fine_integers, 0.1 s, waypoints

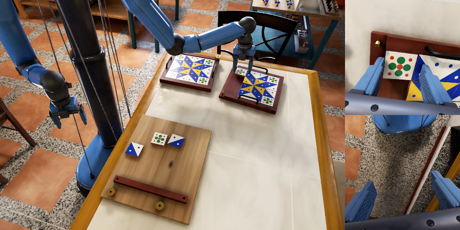R 312 -68 1022, 0 0 -100, 0 100 0, 94. L 163 749 1061, 8 10 -99, 59 80 13, 61. Base. Camera 1034 204 1793, -65 14 -74, 21 98 1
31209,-6765,102206,7,-31414,11,9400,16309,74940,106081,9682,29358,1895,6114,0,0,0

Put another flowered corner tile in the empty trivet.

31168,-6836,102215,8,-31418,2,9400,16214,74760,107109,9715,29412,1843,6112,-47,48,0
